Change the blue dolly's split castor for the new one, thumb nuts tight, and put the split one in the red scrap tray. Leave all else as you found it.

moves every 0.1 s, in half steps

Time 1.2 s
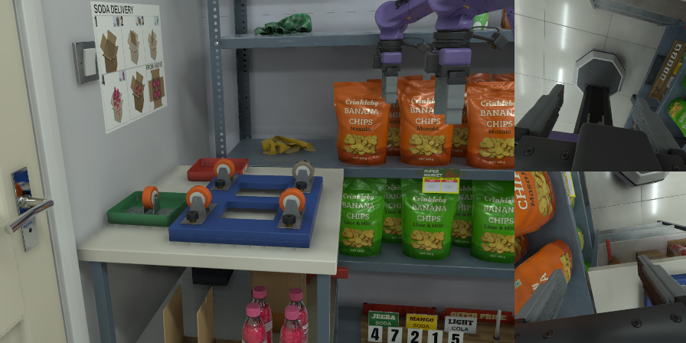C517 R591556611500600500485500401094e640477547 L589548496500600500515500599094e606490413

hold
B500500503
B501500512
B503500524
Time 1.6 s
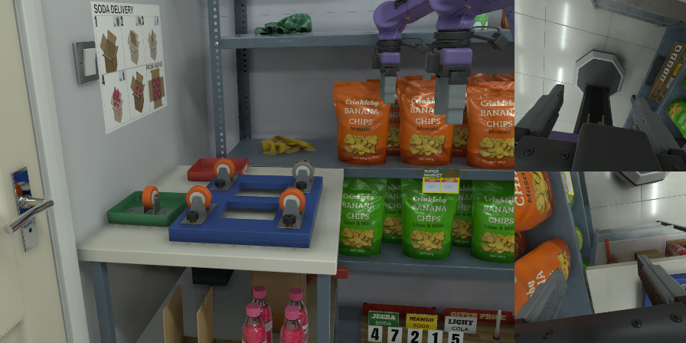C517 R589556610500600500487500401094e639477547 L589548494500600500513500599094e607490413

B504500537
R496500495 B505500548
L498500496 B507500558
B508500566
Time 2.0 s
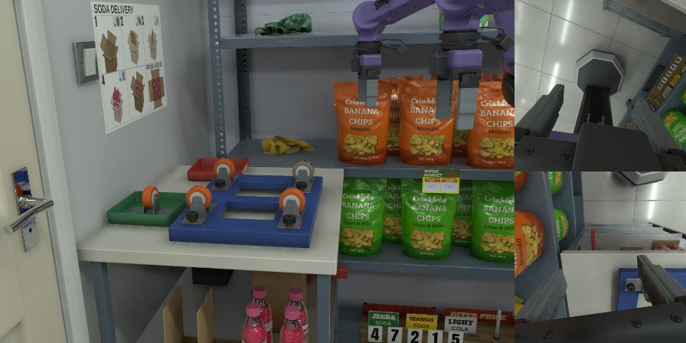C517 R570556595500600500501500400094e630477541 L588548481500600500499500600094e616490404

B508501572
R499500498 L501500498 B508501577
R500498498 B509501580
L502500498 B509501581
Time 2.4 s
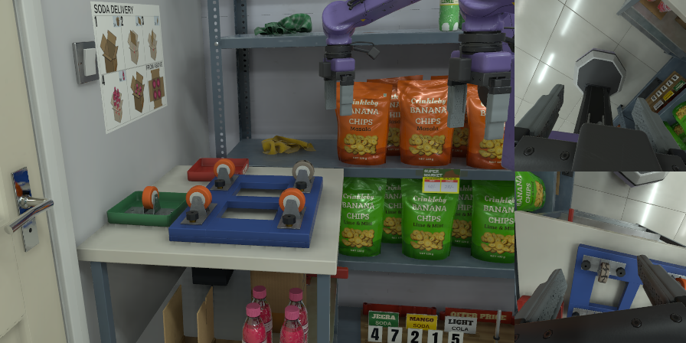C517 R546556568500600500524500403094e618477530 L589548461500600500476500597094e634490392

B509501580
B509501577
B508501573
B507501566
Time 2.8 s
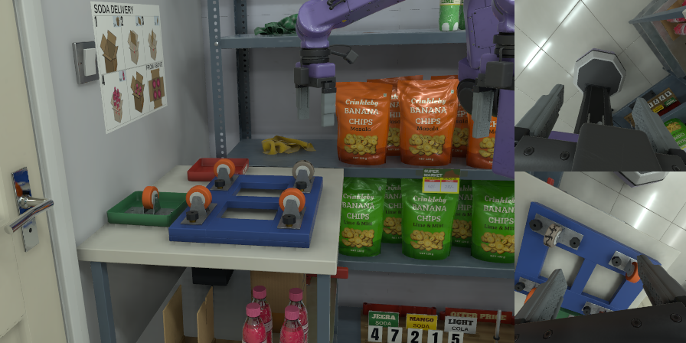C517 R530556537500600500544500410094e607477515 L595548442500600500455500590094e654490385

B507500558
B506500548
R502500502 B504500538
R501500504 L499500504 B503500526
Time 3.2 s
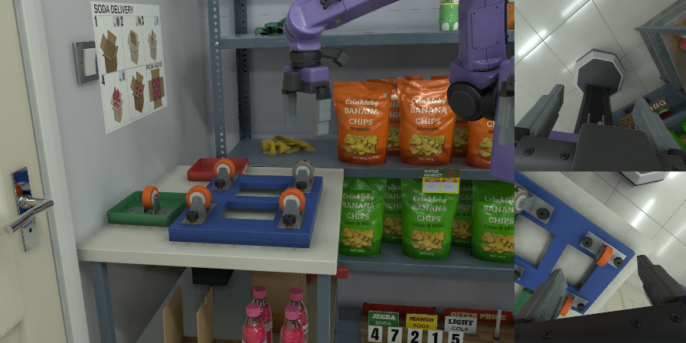C517 R523556517500600500556500417094e603477504 L600548431500600500444499583094e668490383

B502500513
R500500506 B504500503
B513500496
B527500491
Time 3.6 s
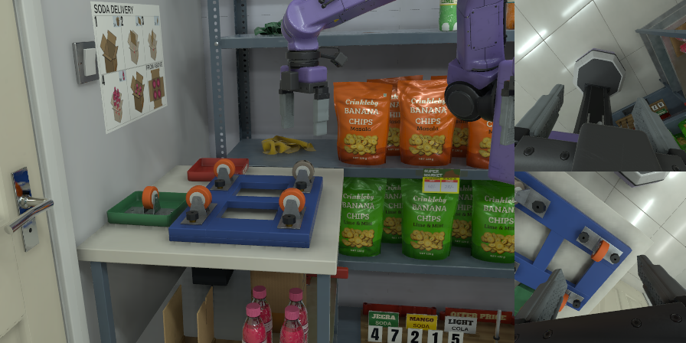C517 R521556515499600500557500418094e600477502 L599547430499600500443500582094e668490381

B541500486
L488504492 B552499483
B560499481
B564499481
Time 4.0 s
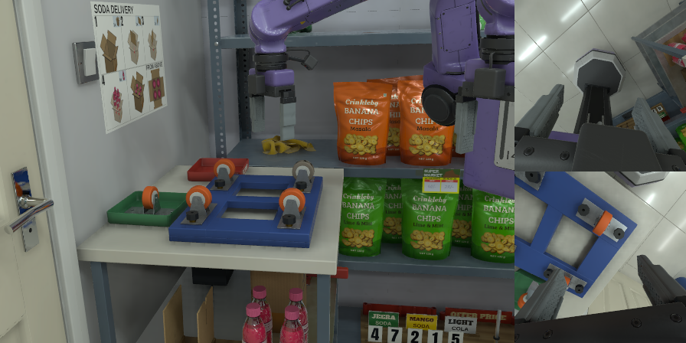C517 R503556509500600500553500415094e584477494 L576548420500600500447500585094e646490370

B564499482
B562499481
B556499483
B547499486
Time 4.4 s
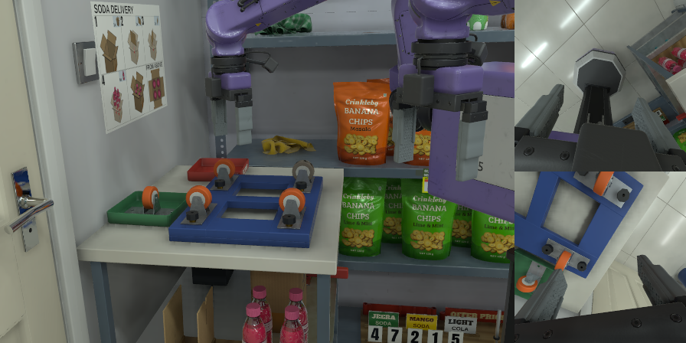C517 R483557504500600500548500412094e563477484 L551548411500600500452500588094e618490358

B535499490
B522500495
hold
hold
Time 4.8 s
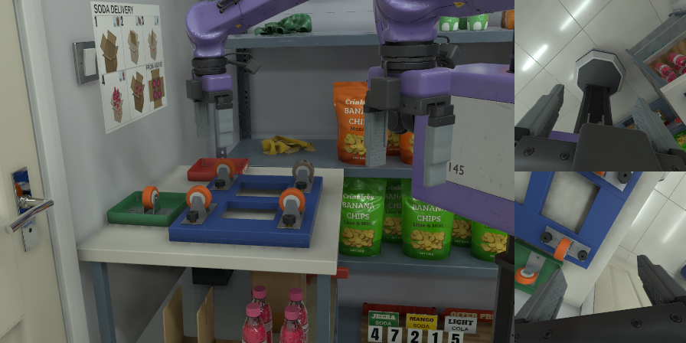C517 R476557502500600500547500412094e554477480 L544548409500600500453500588094e607490353

hold
hold
hold
R501506504500532500495
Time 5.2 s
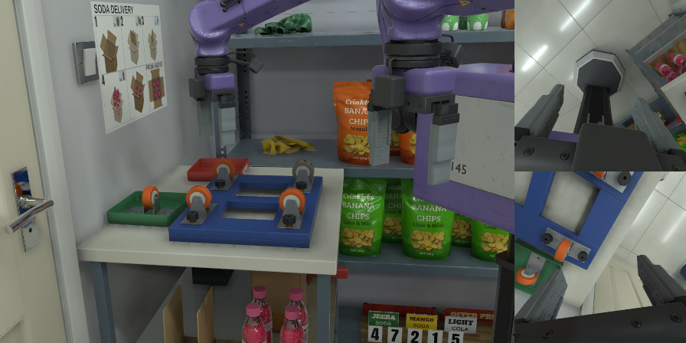C517 R477557503500600500546500411092e554477480 L544548409500600500453500588094e607490353

R514506515500564500489
R527510529500590500500
R536516539500600500495e510502490
R544524552500608500500e510500492
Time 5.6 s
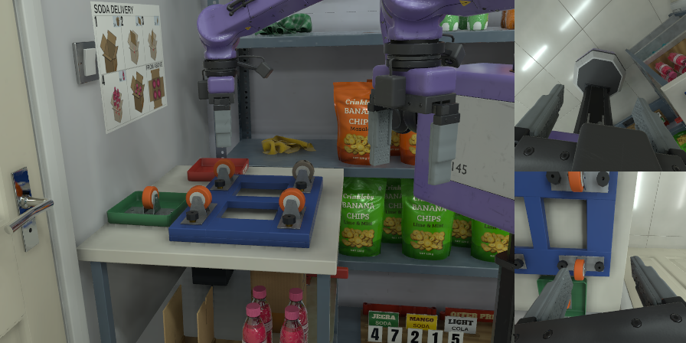C517 R482559508500600500494500400078e555478478 L545548409499600500453500588094e607490353

R551528559500616500495e513494504
R556530564500620500500e510496500
R559530567500624500495e508494510
R559532567500628500500e502500502
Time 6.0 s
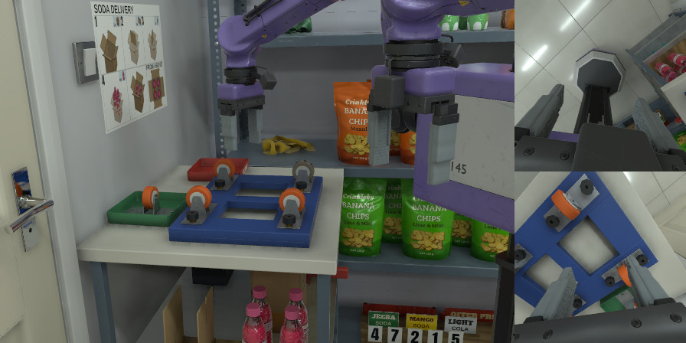C517 R492564519500600500428500431068e557477478 L545548409500600500453500588094e607490353

R559532567500630500494e496502501
R558532567500632498500e487508494
R558530567500632498495e477512490
R559530567500634498500e468514488
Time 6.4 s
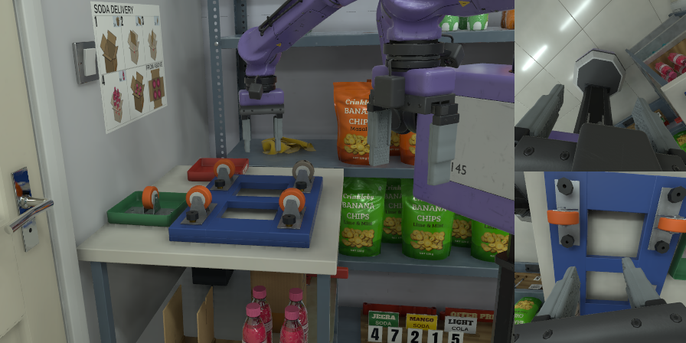C517 R502570531500600499400500506057e555478478 L544548409500600500453500588094e607490353

R559532567502632500495e461516491
R559532567502630500500e456516498
R558532567500628498495e450516506
R558530567500624498500e447516515
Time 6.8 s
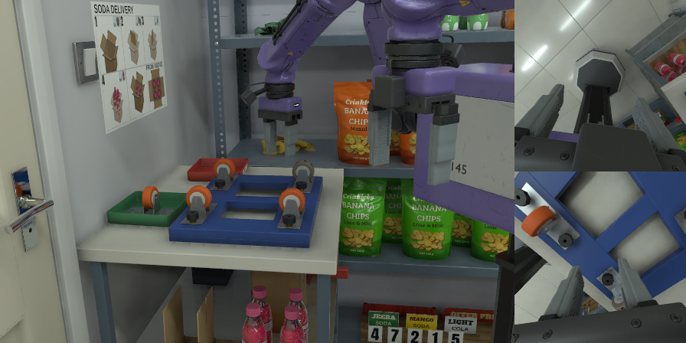C517 R512575543500600499435501576047e548480478 L545548409499600500453500588094e607490353

R556530564500620498494e445516523
R553528560502614500500e449516524
R546524553502610500495
R534518538502602500500
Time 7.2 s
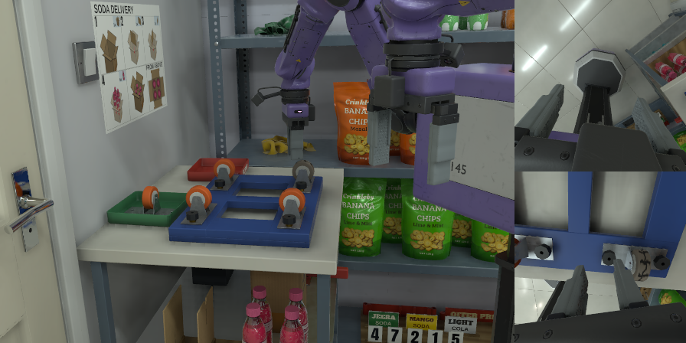C517 R521580553499600499500501600036e539483482 L545548409499600500453500588094e607490353

R524512526500590498500
R512506514500560498500
hold
R500500502502508500500
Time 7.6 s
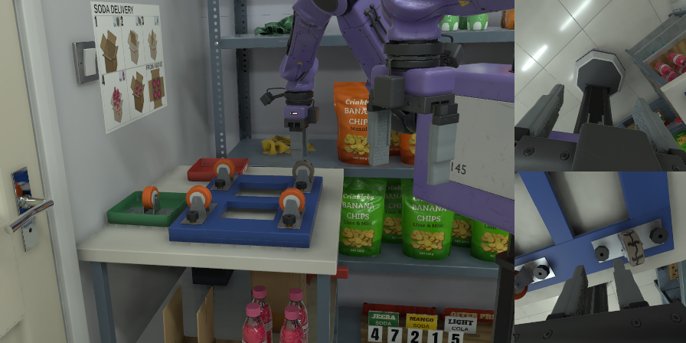C517 R523581556500600499534501594036e535484484 L544548409500600500453500588094e607490353

R500500500
hold
R502502498500500500500
R504512499500508500500
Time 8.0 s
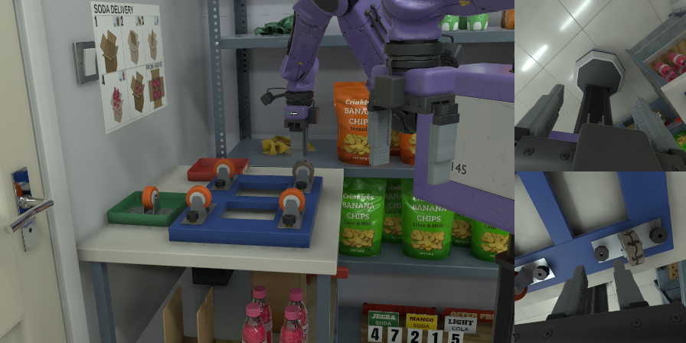C517 R524582556500600500535500594036e535485484 L545548409500600500453500588094e607490353

R504526499500518500500
R504550501500526500500e468516519
R502566500500530500500
R502572500500528500500
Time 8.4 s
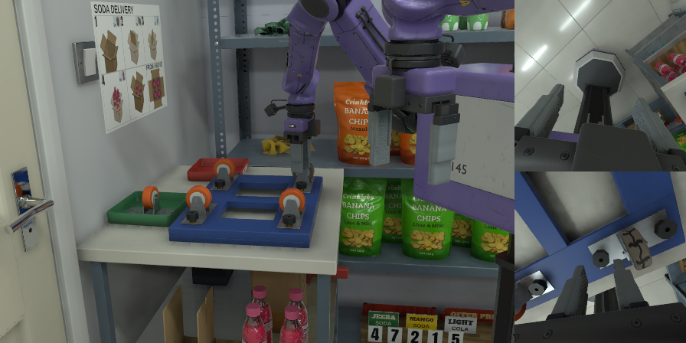C517 R524591556500600500549500587036e530487487 L545548409499600500453500588094e607490353

R502564500500524500500
R502550500
R502538500
R500522500
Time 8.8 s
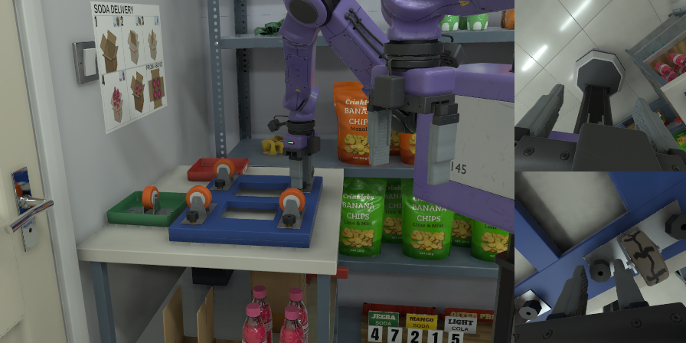C517 R524600556500600500556500583036e525489493 L545548409499600500453500588094e607490353

hold
hold
R500500498500500500464
hold
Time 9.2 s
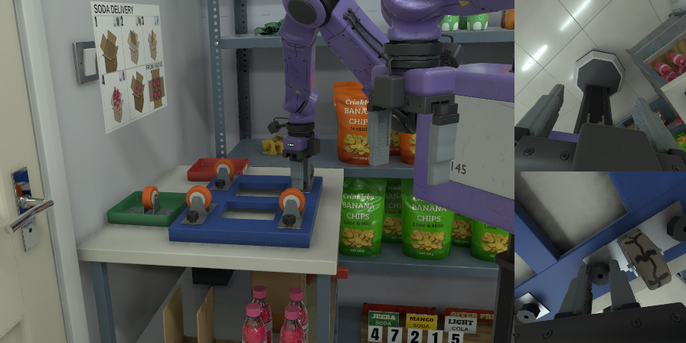C517 R524600556500600500556500583025e525489494 L545548409500600500453500588094e607490353

hold
hold
hold
hold
R500500498500456500500e502498502
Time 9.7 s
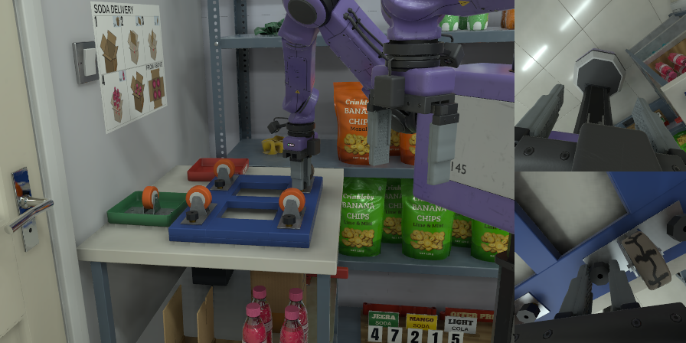C517 R524600556500600500555500583025e525489494 L545548409500600500453500588094e607490353

R500500498500412500500
R500500498500378500500
R500500498500370500500e519480519
R500500498500368500500
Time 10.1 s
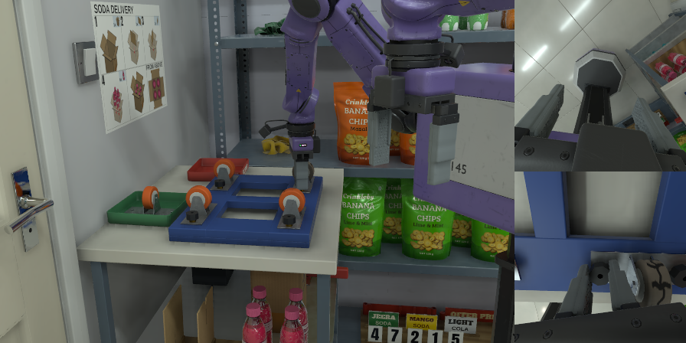C517 R524600556500600500488500599025e527487496 L545548409500600500453500588094e607490353

R500500498500370500500
R500500498500370500500e524478524
R500500498500370500500
R500500498500370500500
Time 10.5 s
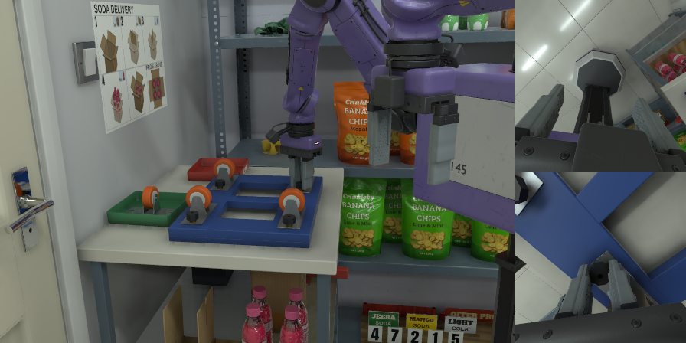C517 R524600556500600500421500561025e531483500 L545548409500600500453500588094e607490353

R500500498500370500500
R500500498500370500500
R500500498500370500500
R500500498500370500500e531482532
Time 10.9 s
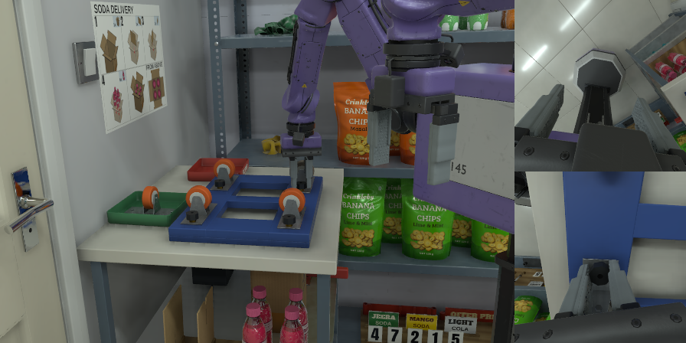C517 R524600556500600500401500486025e537479507 L545548409500600500453500588094e607490353

R500500498500370500500e519490520
R500500498500368500500e508496510
R500500498500368500500e505498505
R500500498500370500500e502500502
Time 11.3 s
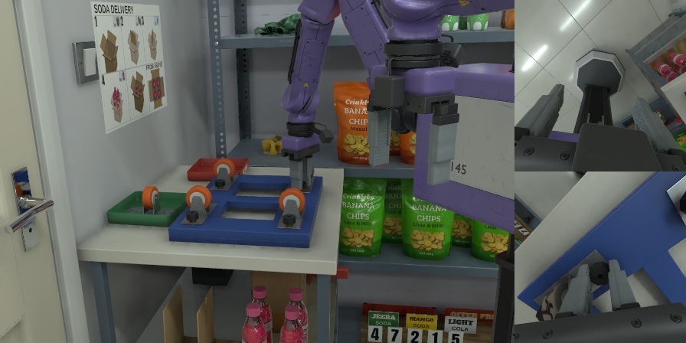C517 R524600556500600500441500419025e540477509 L544548409500600500453500588094e607490353

R500500498500372500500e498500498
R500500498500372500500e496500497
R500500498500370500500e500500500
R500500498500370500500e500500500
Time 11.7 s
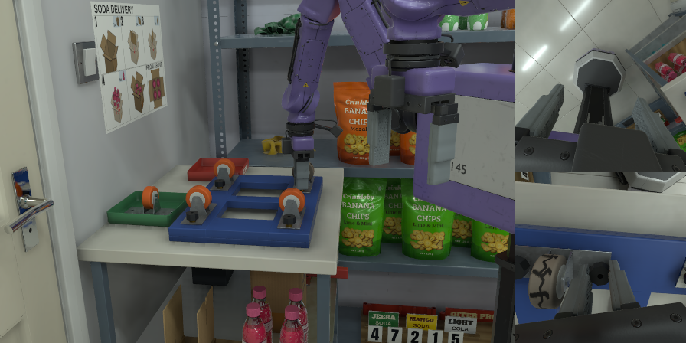C517 R524600556500600500516500401025e540477509 L544548409500600500453500588094e607490353

R500500498500370500500e500500498
R500500498500370500500e502498502
R500500498500370500500e504498503
R500500498500370500500e505496505
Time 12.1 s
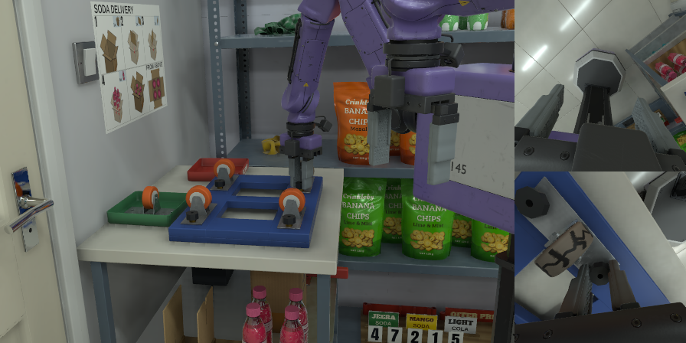C517 R524600556500600500582500443025e540477510 L545548409500600500453500588094e607490353

R500500498500370500500
R500500498500370500500e529488529
R500500498500378500500
R500500498500414500500
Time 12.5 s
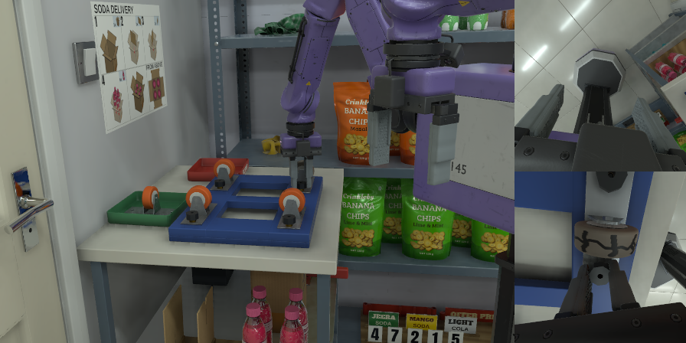C517 R524600556500600500599500516025e544475514 L545548409500600500453500588094e607490353

hold
hold
hold
hold
R500500498500500500510
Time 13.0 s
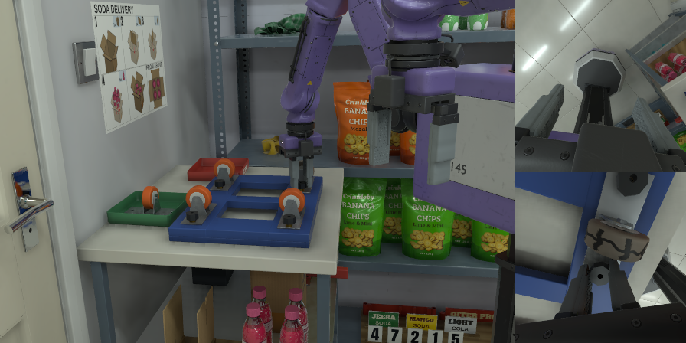C517 R524600556500600500597500526025e546475515 L545548409500600500453500588094e607490353

R500500498500500500509
hold
hold
R500498502500524502500
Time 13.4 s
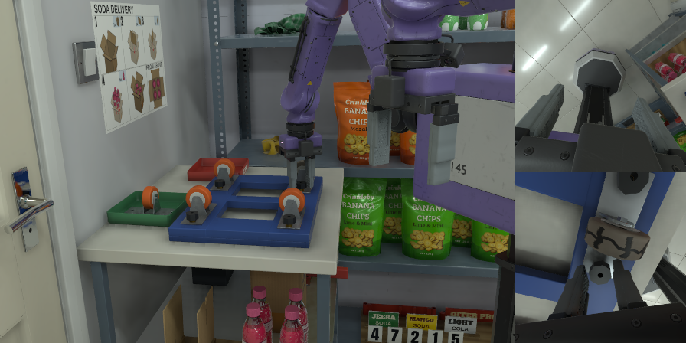C517 R524600556500600500596500526034e546475515 L544548409500600500453500588094e607490353

R500498502500566500500
R500500500500604500500
R500500500500622500500
R500500500500626500500e460518461
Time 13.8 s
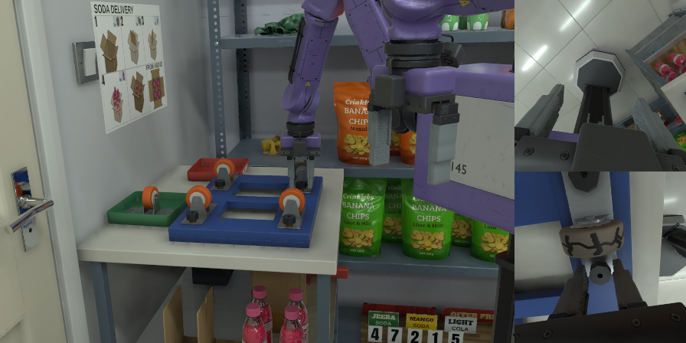C517 R524600556500600500597500475034e542476511 L545548409499600500453500588094e607490353

R500500500500626500500
R500500500500626500500
R500500500500626500500e462524463
R500500500500628500500
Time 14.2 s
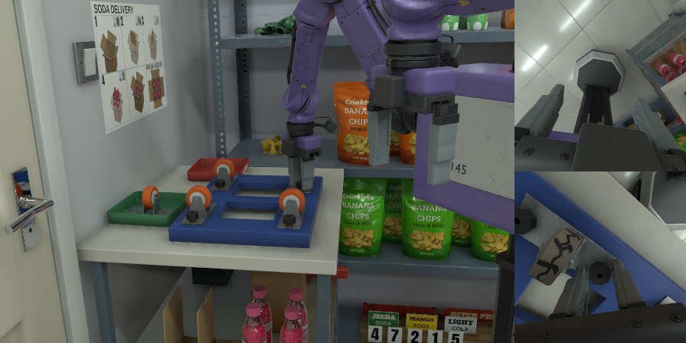C517 R524600556500600500551500414034e535480504 L545548409499600500453500588094e607490353

R500500500500628500500e465526466
R500500500500626500500
R500500500500626502500e473524471
R500500500500626502500
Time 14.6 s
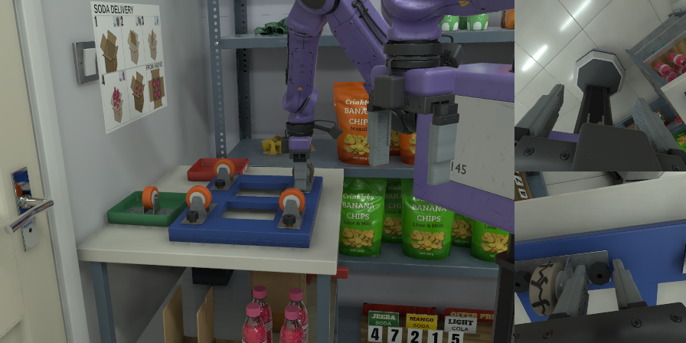C517 R524600556500600500476500403034e530484498 L544548409500600500453500588094e607490353

R500500500500628500500
R502500500498628500500e479522480
R500500500500628500500
R500500500500626502500
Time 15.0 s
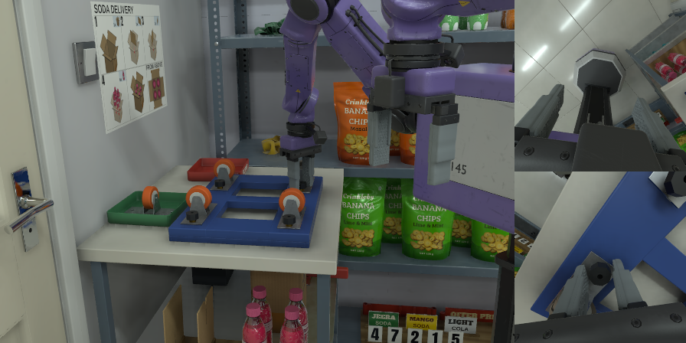C517 R524600556500600500414500449034e526488494 L544548409500600500453500588094e607490353

R500500500500626500500e484518485
R502500500500626500500
R500500500500628500500e484518485
R500500500500628502500
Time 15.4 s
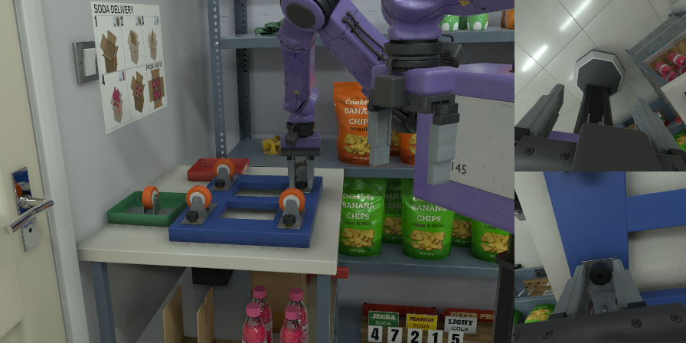C517 R524600556500600500403500524034e523491492 L545548409499600500453500588094e607490353

R500500500500628502500e490514488
R500500500500628500500
R500498500500626500500e492514488
R500498500500626500500
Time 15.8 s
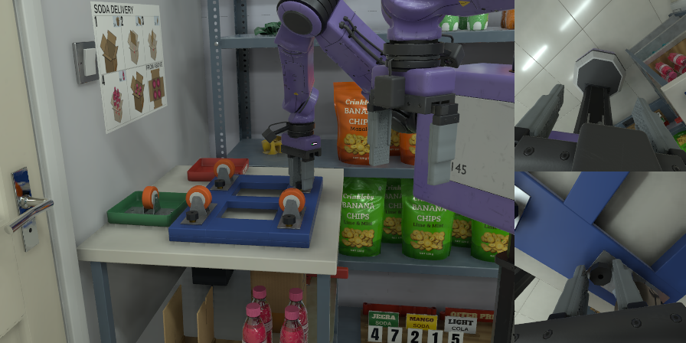C517 R524600556500600500449500586034e522493490 L545548409500600500453500588094e607490353

R500500500500626500500e491512492
R500500500500628500500
R500500500500628500500e493512493
R500500500500604500500
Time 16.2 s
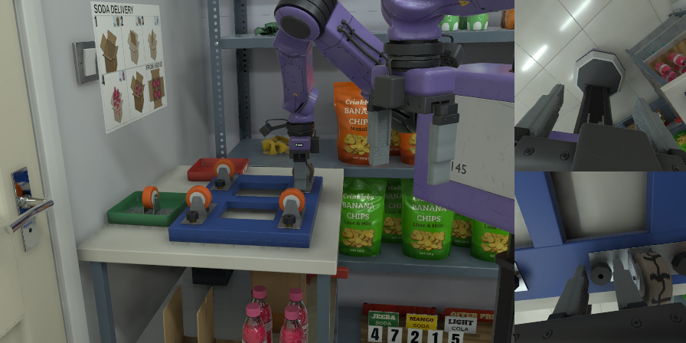C517 R524600556500600500524500597034e521495489 L544548409500600500453500588094e607490353

R502500500500562500500
hold
hold
R500500500500500500466
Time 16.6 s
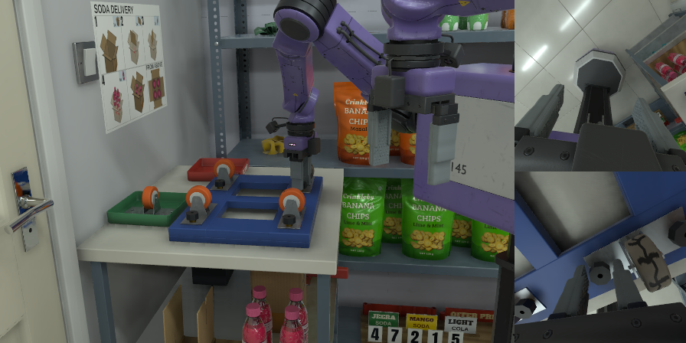C517 R524600556500600500550500587034e520496488 L545548409500600500453500588094e607490353

hold
hold
hold
R500500500500476500500
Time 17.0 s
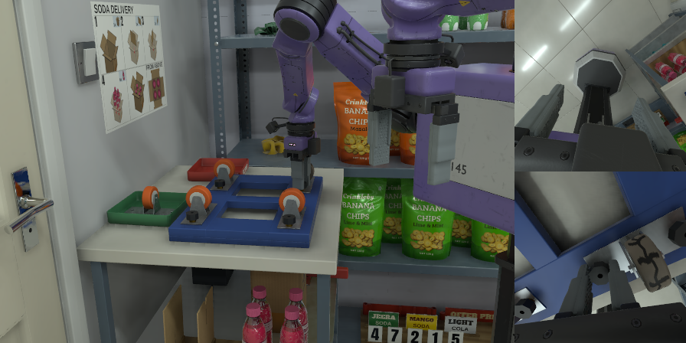C517 R524600556500600500550500587025e520496488 L545548409500600500453500588094e607490353

R500500500500434500500e502498500
R500500500500396500500
R500500500500376500500e504494503
R500500498500370500500
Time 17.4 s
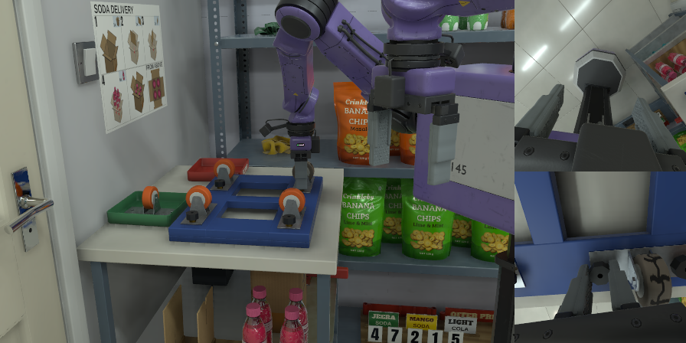C517 R524600556500600500500500600025e521495489 L545548409500600500453500588094e607490353

R500500498500370500500e505490507
R500500498500370500500
R500500498500370500500e507490507
R500500498500368500500
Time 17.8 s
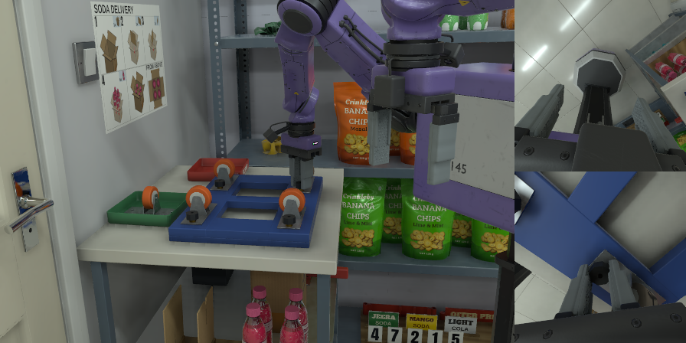C517 R524600556500600500428500570025e522492490 L545548409500600500453500588094e607490353

R500500498500368500500e508490510
R500500498500370500500
R500500498500370500500e510486512
R500500498500370500500
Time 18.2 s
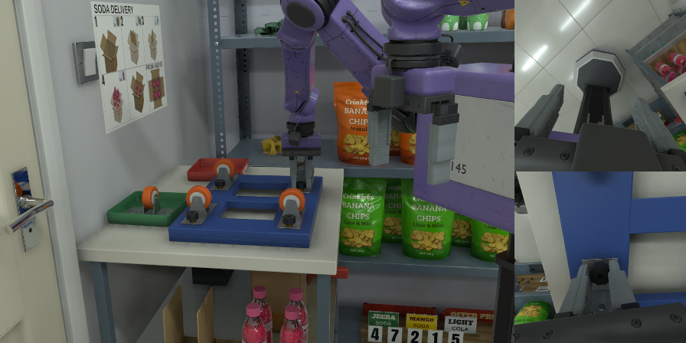C517 R524600556500600500400500497025e524490492 L544548409500600500453500588094e607490353

R500500498500370500500
R500500498500370500500e517482517
R500500498500370500500
R500500498500368498500
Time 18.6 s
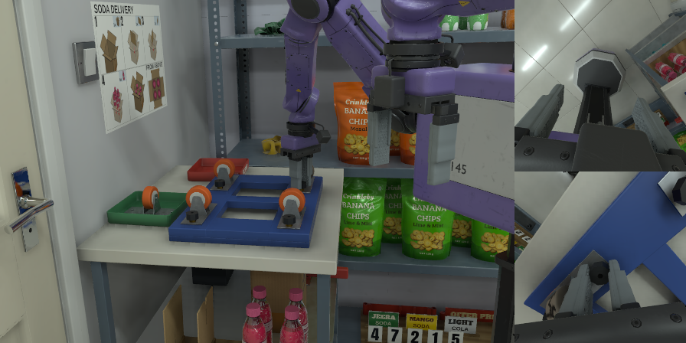C517 R524600556500600500433500426025e527487496 L545548409500600500453500588094e607490353

R500500498500368500500e521480522
R500500498500370500500
R500500498500370500500
R500500498500370500500e529476529
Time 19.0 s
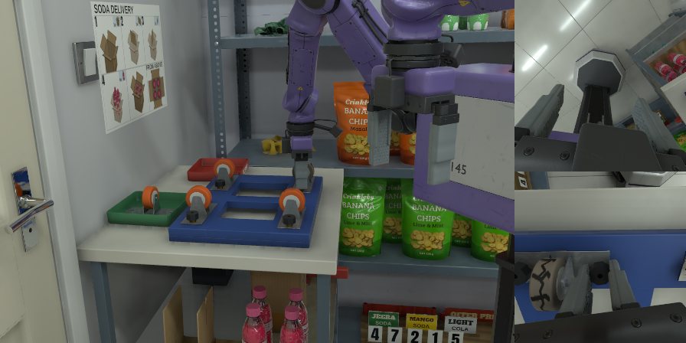C517 R524600556500600500507500400025e531483500 L544548409500600500453500588094e607490353

R500500498500370500500
R500500498500370500500
R500500498500370500500e536476537
R500500498500368500500
